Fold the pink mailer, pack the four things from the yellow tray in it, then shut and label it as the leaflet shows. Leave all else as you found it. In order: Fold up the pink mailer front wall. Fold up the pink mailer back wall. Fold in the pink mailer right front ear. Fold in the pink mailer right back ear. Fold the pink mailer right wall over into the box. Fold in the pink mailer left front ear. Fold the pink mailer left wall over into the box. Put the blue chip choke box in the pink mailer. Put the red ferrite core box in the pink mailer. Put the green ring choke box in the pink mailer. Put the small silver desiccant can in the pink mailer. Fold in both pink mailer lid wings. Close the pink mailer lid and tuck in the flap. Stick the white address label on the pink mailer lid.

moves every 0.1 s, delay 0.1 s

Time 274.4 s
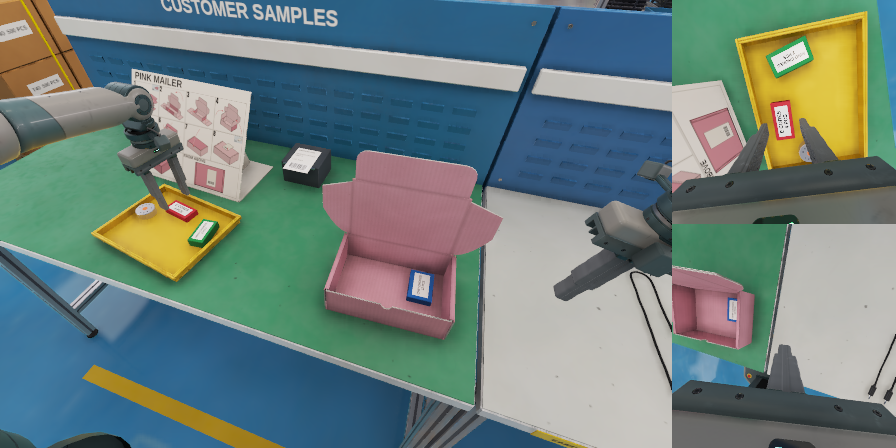C545 R593614323475597508592526472000e660537250 L393639411500600500449500414058e373552330 E514545

hold
L502499499
hold
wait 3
L499506501
L498514503
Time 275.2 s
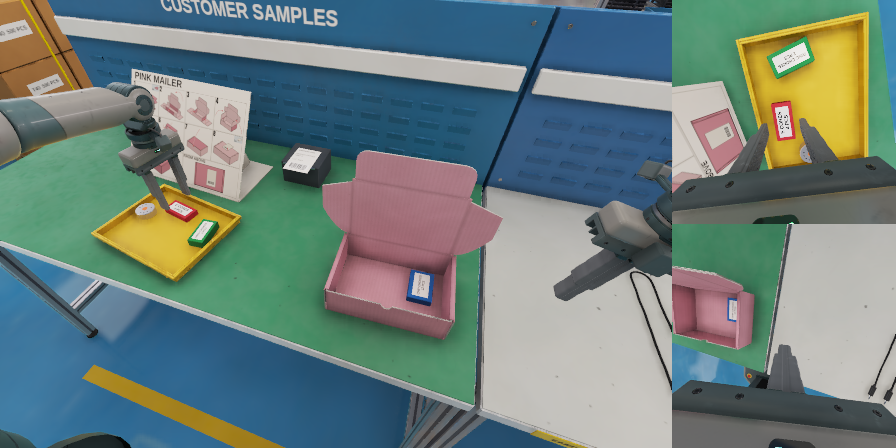C545 R593614323475597508592526472000e660537250 L394639411500600501449500414058e373552330 E514545

L498520503
L499521502
L499519500
L500515499
L500509499
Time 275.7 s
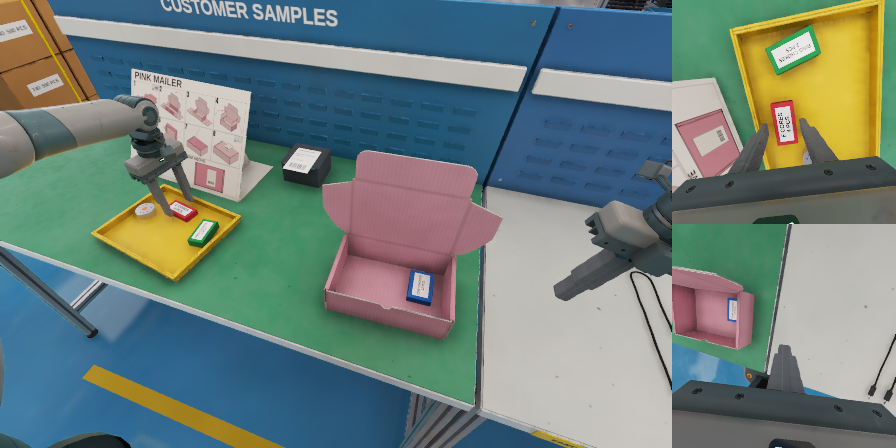C545 R593614323475597508592526472000e660537249 L393647412500600500449500414058e375556332 E514545

L500503499500500500497
L501500499
L501499499500500500496
L501499499500500500497
hold
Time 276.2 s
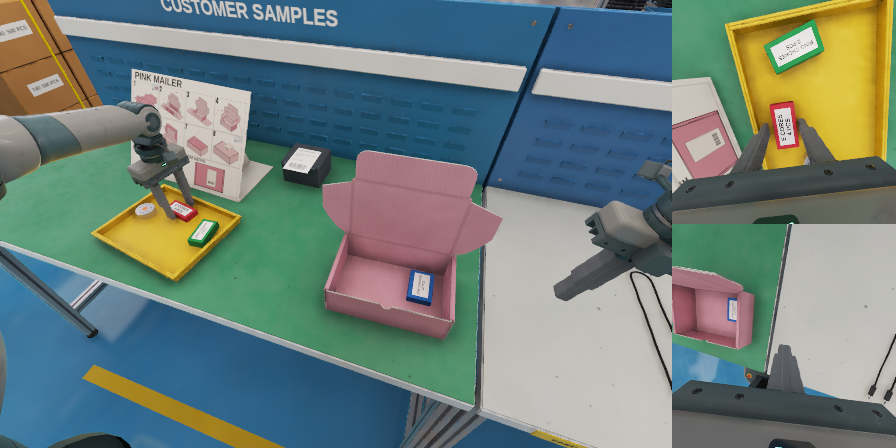C545 R593614323475597508592526472000e660537250 L393649412500600500449500414052e376557332 E514545

L500499499500500500497
hold
L500499499500500500497
hold
L500499499500500500497
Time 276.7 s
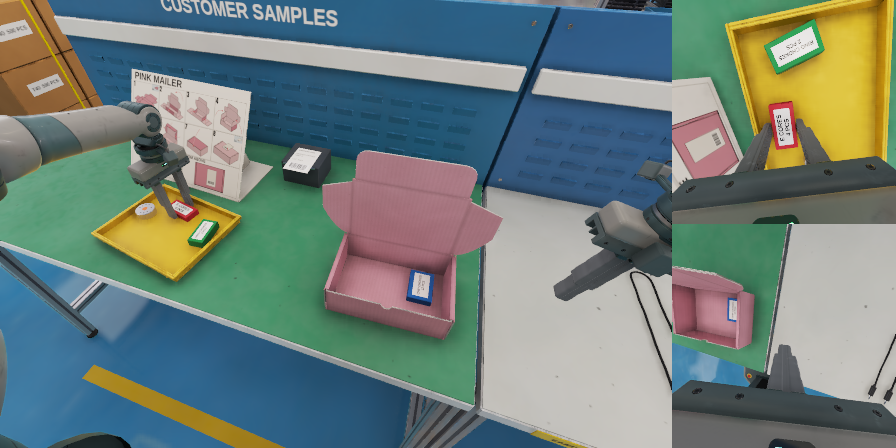C545 R593614323475597508592526472000e660537250 L393649413500600500449500414046e376557332 E514545

hold
L500498499500500500497
hold
L500494499
L501486499
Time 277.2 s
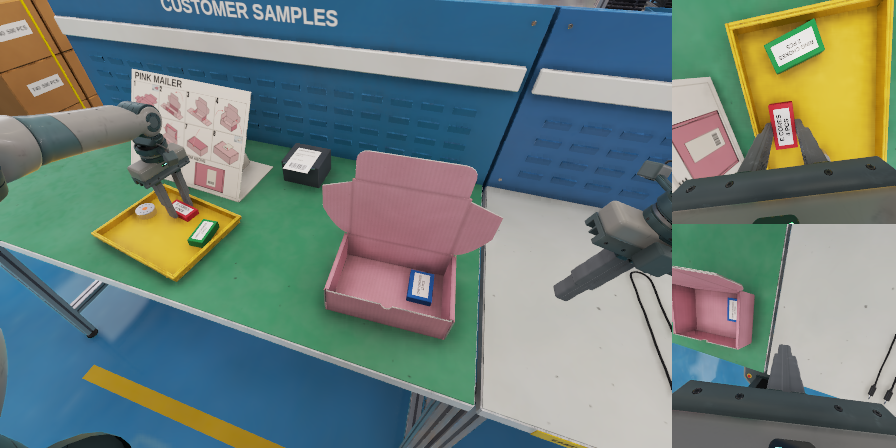C545 R593614323475597508592526472000e660537249 L393649413500600500449500414041e376557332 E514545

L500475497
L499464494e493482495
L503458489501498500500
L512458481500494500500
L525465474500489500500
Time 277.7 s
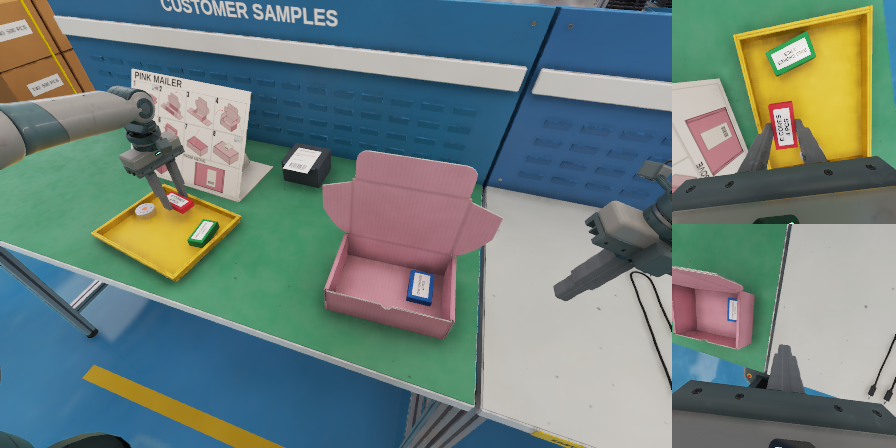C545 R593614323475597508592526472000e660537249 L393637411500600501450501413041e371551328 E514545

L539475470500484500500
L549485468500480500500e496491496
L555490467499478500500e501491500
L557492467499478500500e505492504
L557492467499478499500e508493507
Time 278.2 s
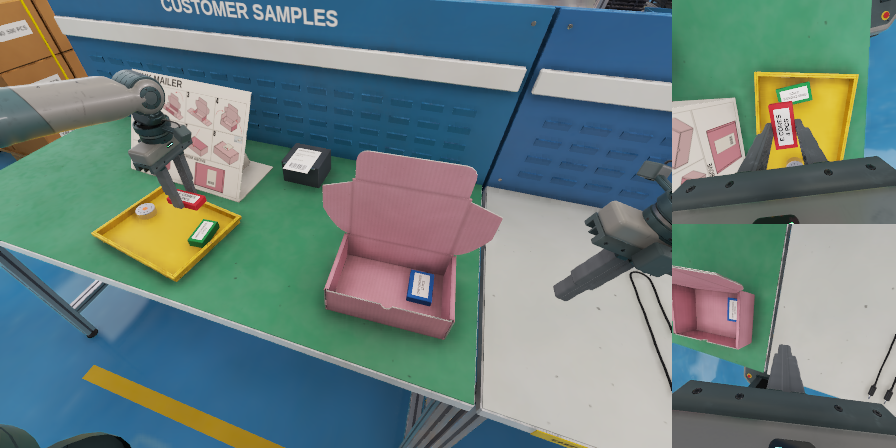C545 R593614323475597508592526472000e660537250 L411629398499600501475501403041e368546326 E514545

L557492467500478499500
L557492467500477499500
L557492467499477499500
L557492467499477499500
L556492467499478499500e521492517
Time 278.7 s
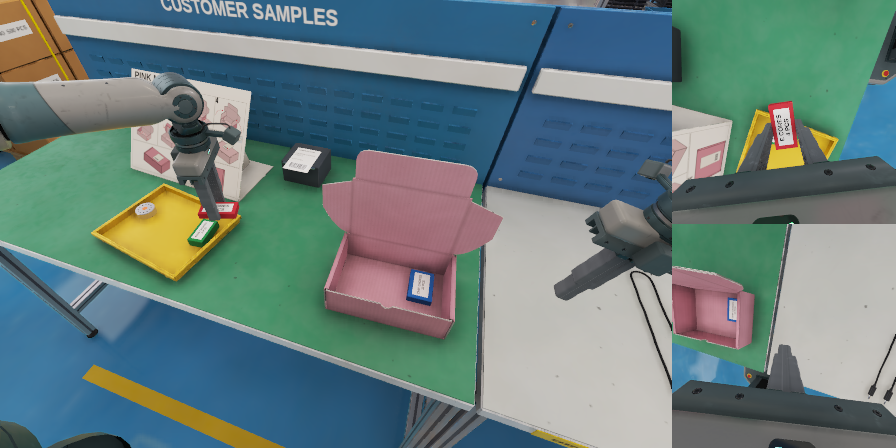C545 R593614323475597508592526472000e660537250 L436625384500600501508501400041e373543330 E514545

L556492467500478500500
L556491467500478500500
L556492467499477500500
L557492468499477499500e536491523
L557493469499477499500
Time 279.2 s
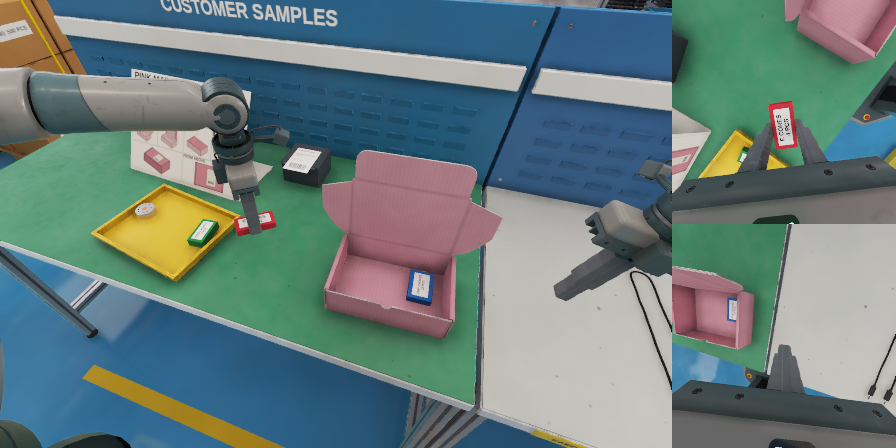C545 R593614323475597508592526472000e660537250 L460622370499600501540501409041e385540338 E514545

L558494472500477499500
L559495476500477499500
L561497481500477499500
L562499486500478499500e560497523
L563500490500478499500e563497521
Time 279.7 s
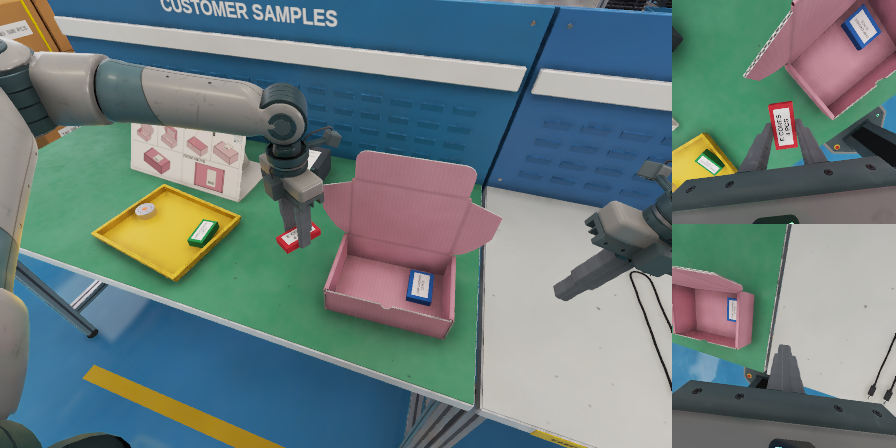C545 R593614323475597508592526472000e660537250 L485621360499600501569501427041e406537348 E514545

L564500491500478499500e564498518
L564500491500477499500e563498514
L563500491500477499500
L560504492500478499500
L555511493500479499500
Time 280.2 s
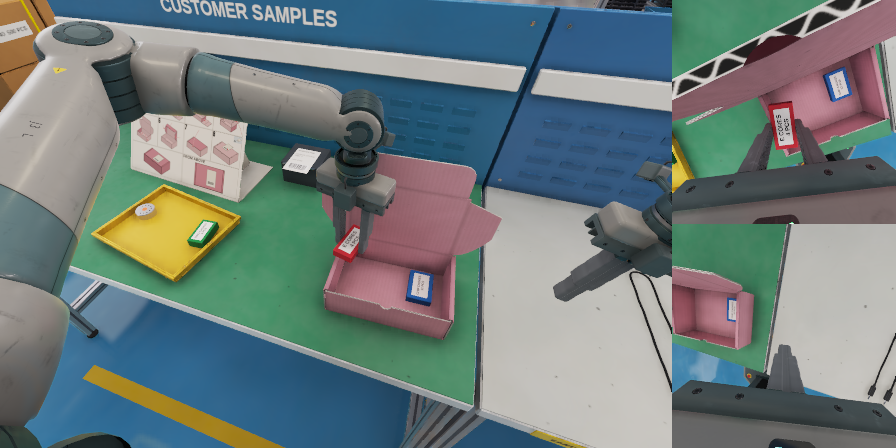C545 R593614323475597508592526472000e660537250 L513621356499600500589501455041e433536354 E514545

L543524494500483499500
L528540496
L514549498e522529502
L504549499e512530502
L500541499
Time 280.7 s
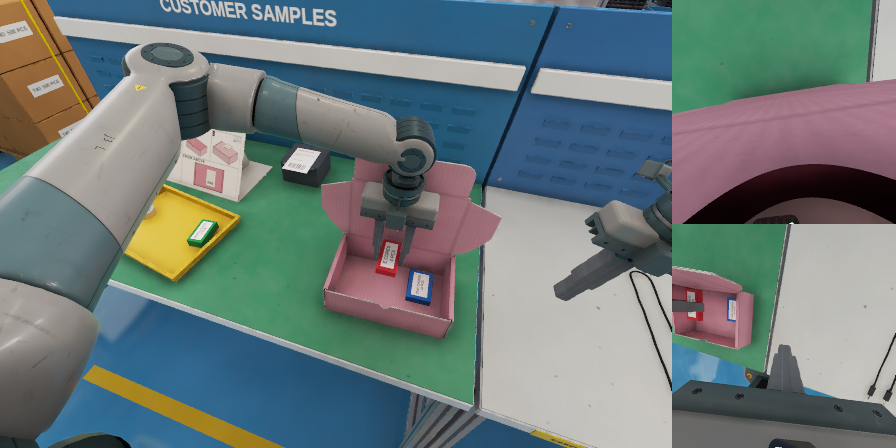C545 R593614323475597508592526472000e660537250 L528635355500600500596500472041e447546355 E514545

L499532499
L498525499501500500500
L499518500
L499512499
hold
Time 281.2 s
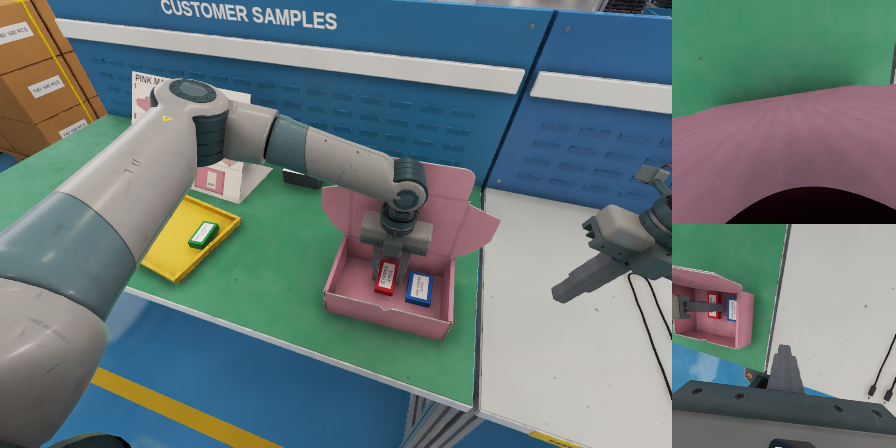C545 R593616323475597508592526472000e660538250 L528650355500600500596501471041e448554355 E514545

L499502499500500500515
hold
hold
hold
hold
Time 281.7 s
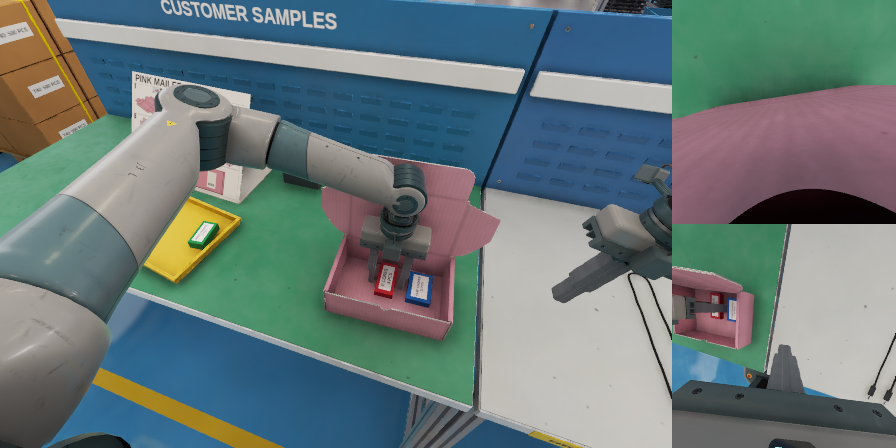C545 R593616323475597508592526472000e660538250 L528652355499600500596501471056e448556355 E514545

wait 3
L497499500
hold
hold
L498499499
hold
hold
Re499507502 L499487499
L499474499
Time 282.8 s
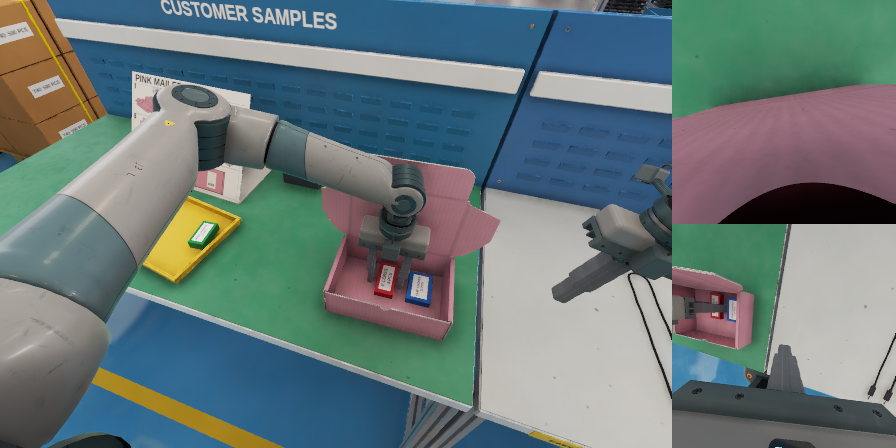C545 R593616323475597508592526472000e660538250 L528652355499600500596501471056e448556355 E514545

L499458499
L498448499
L492442499500501500500
L484444501500503500500e481465497
L471457503500510500500
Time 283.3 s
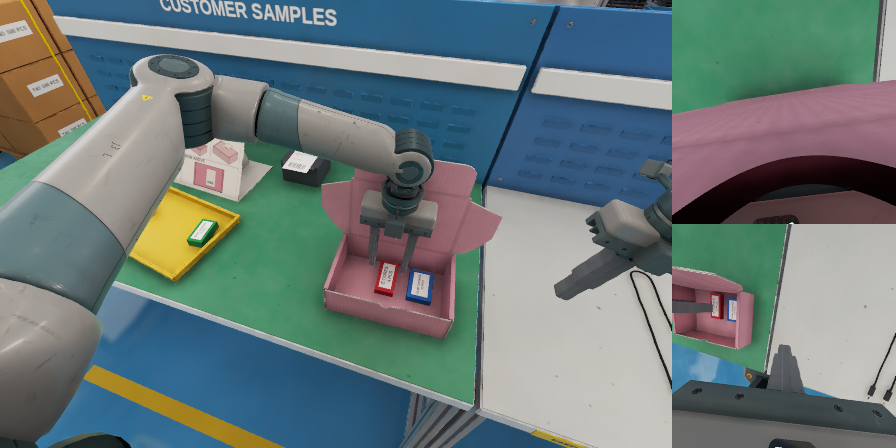C545 R593614323475597508592526472000e660537250 L527630355500600501596501471056e443542355 E514545

L459472504500517500500
L448486505499521500500
L442493506499523500538
L439497506499523501500e443501491
L438498506500523501500e444500488
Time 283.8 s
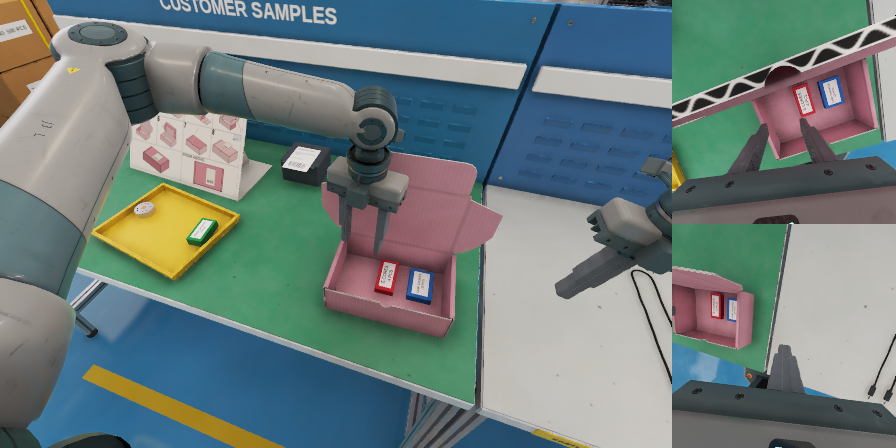C545 R593613323475597508592526472000e660537249 L508620357500600500585500447089e421537353 E514545

L438499506500523501500e444500485
L439499507500523500500
L439500509500523500500
L440501511500523501500
L441504514500523501500
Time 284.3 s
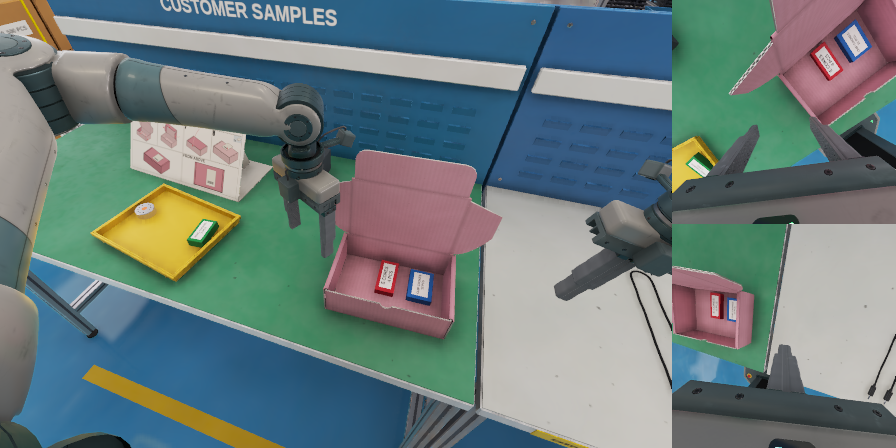C545 R593614323475597508592526472000e660537250 L482621361501600500562500421094e396539345 E514545

L442505517500524501500e457507477
L443507521500524501500e460508477
L443508523500524500500e464507477
L444509524500523500500e468507478
L444510523500523500500
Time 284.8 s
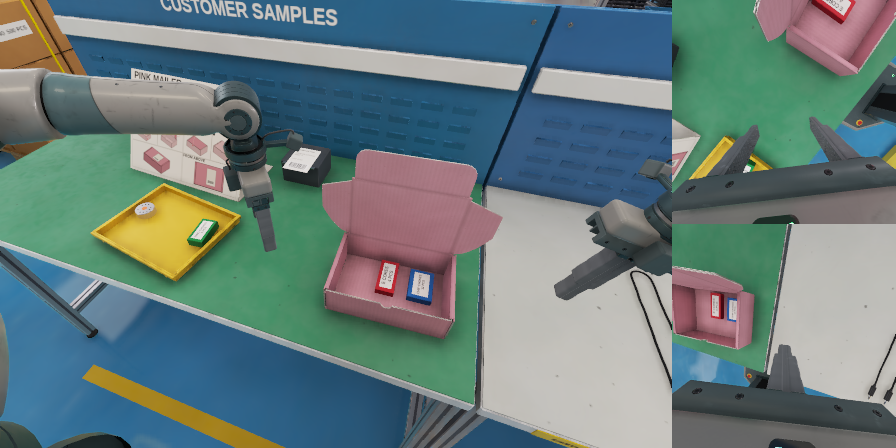C545 R593614323475597508592526472000e660537250 L457624369500600500530500405094e379542334 E514545

L445509523501523501500
L444509523501523501500
L445509523501523501500
L445510523500523501500
L447513524501522501500e487507488
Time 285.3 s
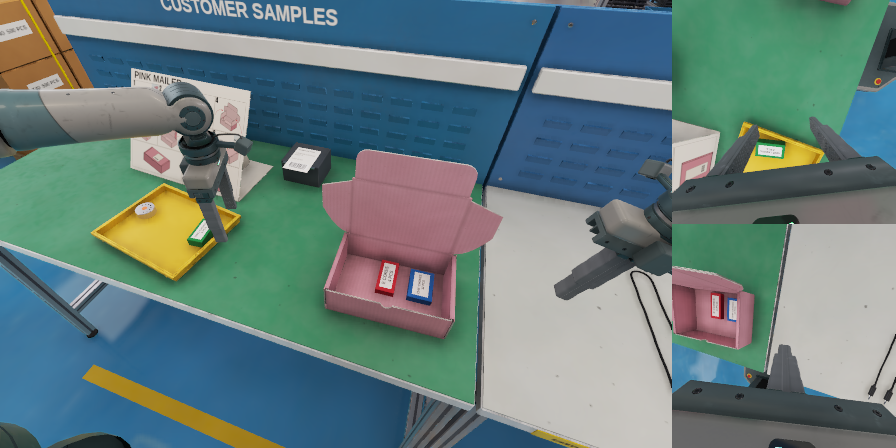C545 R593614323475597508592526472000e660537250 L433628380500600500496500400094e368546325 E514545

L450517524501519500500e491505491
L460523522501512500500e497509498
L470525519e501510501
L483519512
hold
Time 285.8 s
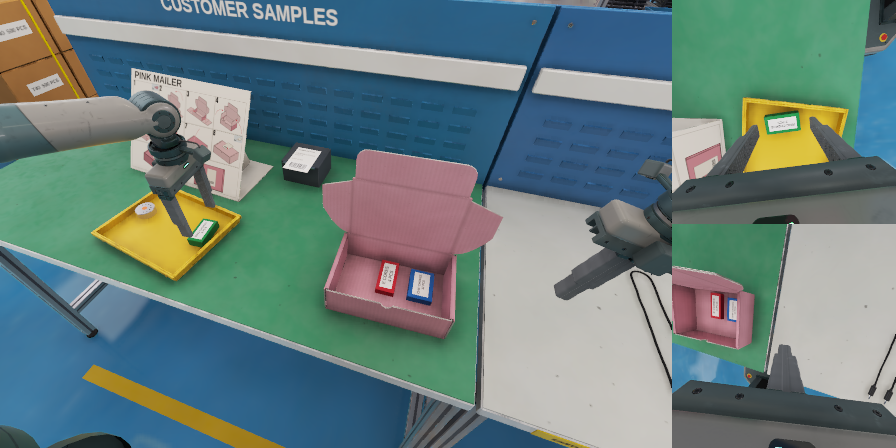C545 R594614323475597508592526472000e660538250 L415637390500600500476500403094e366550323 E514545

hold
hold
hold
hold
hold
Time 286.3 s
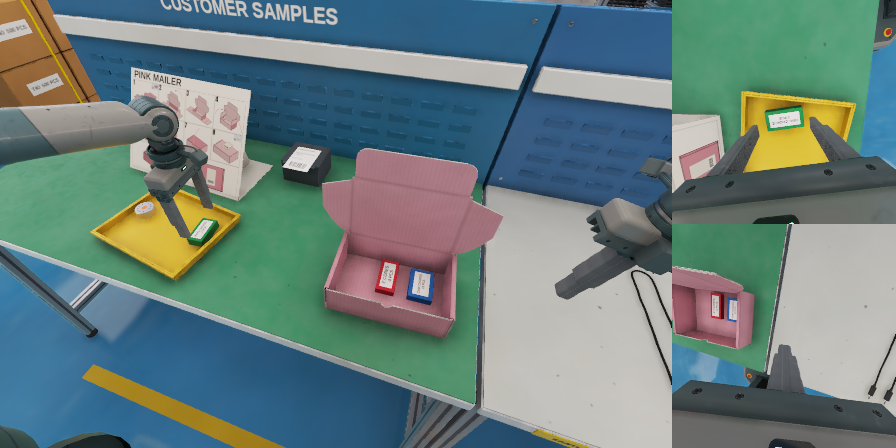C545 R593613323475597508592526472000e660537250 L414638391500600501476501403094e366549323 E514545

L501499500
L502499499
hold
L501499499
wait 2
L502507498500500500503
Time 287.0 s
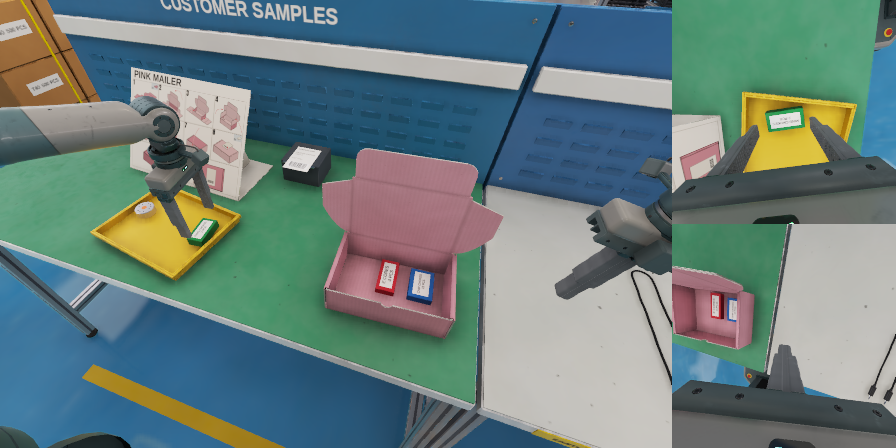C545 R593613323475597508592526472000e660537250 L415638391500600501476501403094e366549323 E514545

L503515497
L503521497
L501521498
L500518499
L500514499
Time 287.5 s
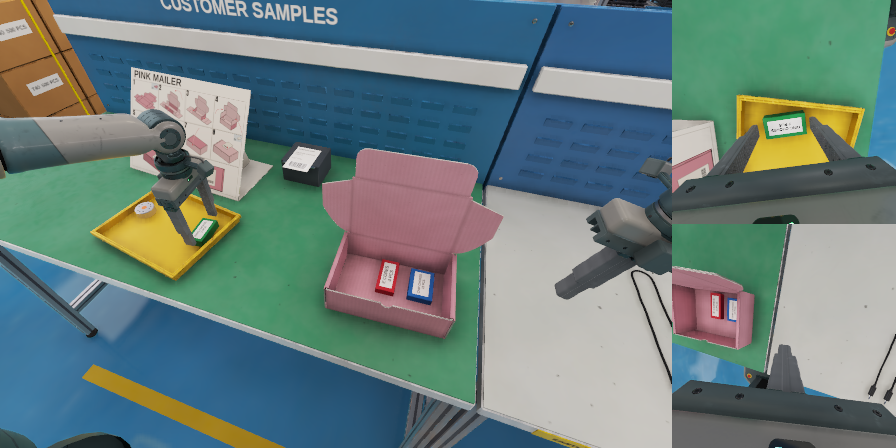C545 R593613323475597508592526472000e660537249 L415646390500600500476500403097e367552324 E514545

L500509499
hold
hold
hold
L500499499500500500497
L500499499500500500496
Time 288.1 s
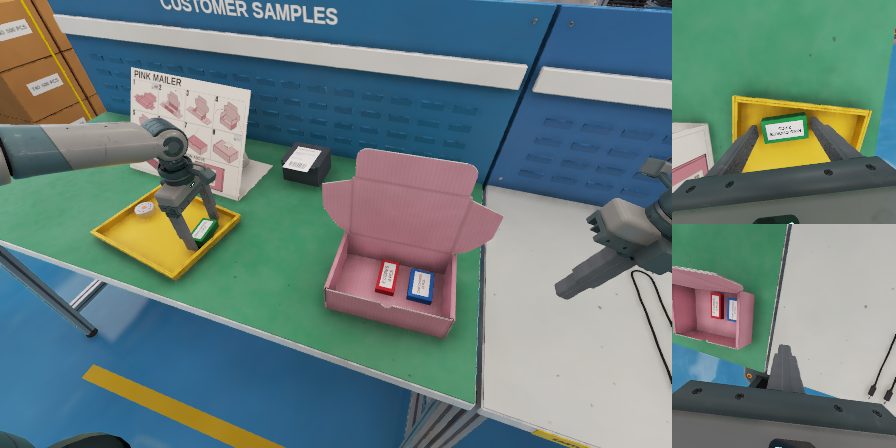C545 R593613323475597508592526472000e660537250 L415648390500600500476500403097e367554325 E514545

L500499499500500500497
hold
L500499499500500500497
hold
L500499499500500500497
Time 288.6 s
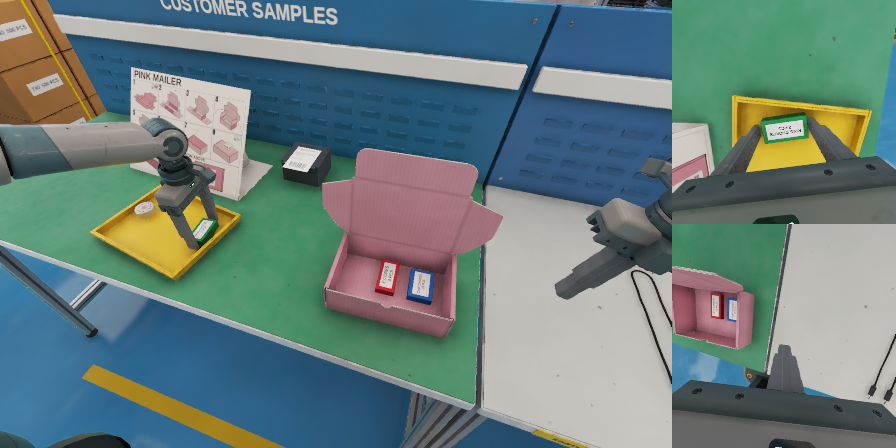C545 R593613323475597508592526472000e660537250 L415648390500600500476500403088e367554325 E514545

hold
L501499499500500500497
hold
L500499499500500500497
hold
